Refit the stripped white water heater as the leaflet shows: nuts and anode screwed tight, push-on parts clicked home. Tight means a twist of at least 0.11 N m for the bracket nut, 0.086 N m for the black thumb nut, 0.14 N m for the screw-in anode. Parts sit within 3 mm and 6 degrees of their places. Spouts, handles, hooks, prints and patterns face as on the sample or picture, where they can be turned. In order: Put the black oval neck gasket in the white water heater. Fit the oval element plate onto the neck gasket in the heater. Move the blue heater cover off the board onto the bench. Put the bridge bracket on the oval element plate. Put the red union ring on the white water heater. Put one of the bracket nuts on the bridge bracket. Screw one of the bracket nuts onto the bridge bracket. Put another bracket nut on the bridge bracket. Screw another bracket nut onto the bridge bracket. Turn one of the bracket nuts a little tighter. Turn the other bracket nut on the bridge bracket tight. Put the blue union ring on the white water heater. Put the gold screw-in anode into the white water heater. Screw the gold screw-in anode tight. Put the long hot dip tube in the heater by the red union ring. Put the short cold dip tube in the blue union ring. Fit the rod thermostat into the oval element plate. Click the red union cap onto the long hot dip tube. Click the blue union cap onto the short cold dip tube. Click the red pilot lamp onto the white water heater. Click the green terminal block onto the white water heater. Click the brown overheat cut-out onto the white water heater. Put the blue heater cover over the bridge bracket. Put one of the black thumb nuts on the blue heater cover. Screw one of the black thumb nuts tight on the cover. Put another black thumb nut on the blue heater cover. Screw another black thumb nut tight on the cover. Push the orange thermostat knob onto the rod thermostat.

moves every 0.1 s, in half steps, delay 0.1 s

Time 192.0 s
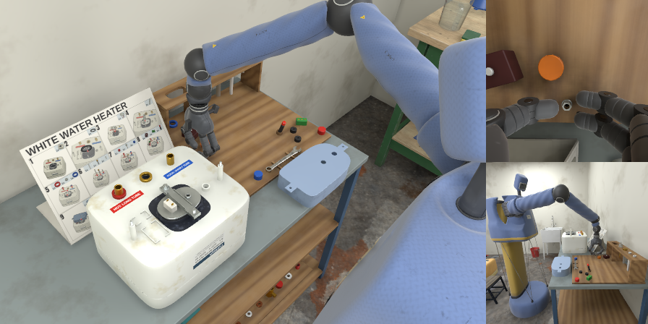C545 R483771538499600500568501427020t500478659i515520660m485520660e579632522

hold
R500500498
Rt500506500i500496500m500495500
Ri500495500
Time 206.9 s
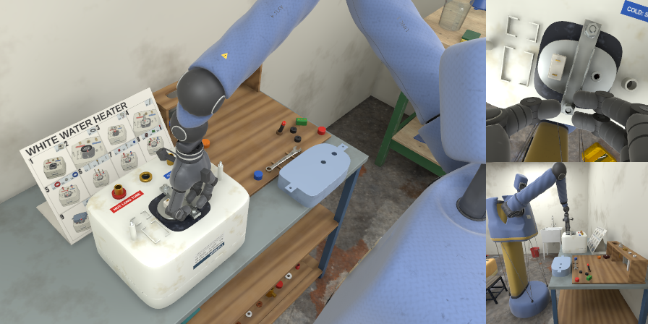C545 R484719431499600500546500589014t500481659i515516660m485517660e559586495

R499498492502402500500
R501498490500402500500
R501498492500400500500
R504498494500400500500e501476484
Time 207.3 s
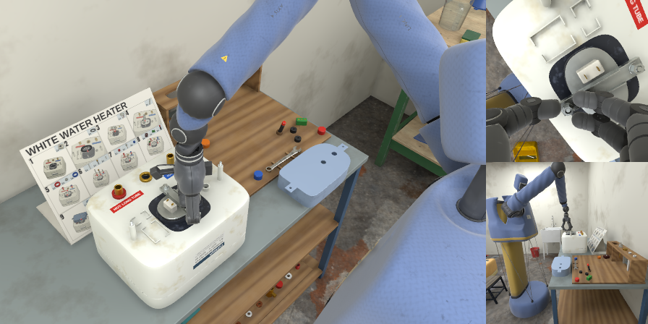C545 R484719430499600500465500594014t500481659i515516660m485517660e558580490

R503498492500402500500t500504500i500498500m500497500
R503498492500426500500t500507500i500495500m500495500
R502498496500456500500m500495500
R500498498500480500500t500505500i500495500m500498500
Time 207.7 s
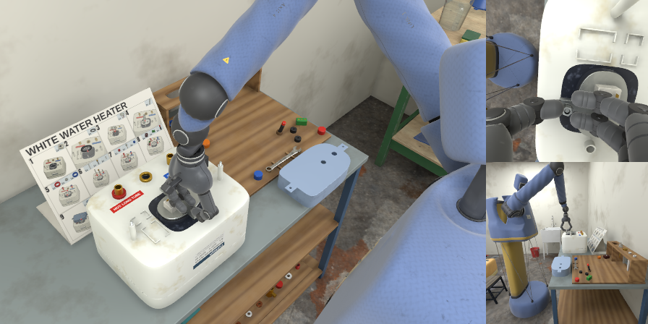C545 R485719429499600500421499561006t500485660i515513660m485515661e558576487

Rt500500499i500495500m500500499
R500500498i500495500
R500500498500500500500t500502497i500500499m500497498
Rt500505497i500500498m500495498
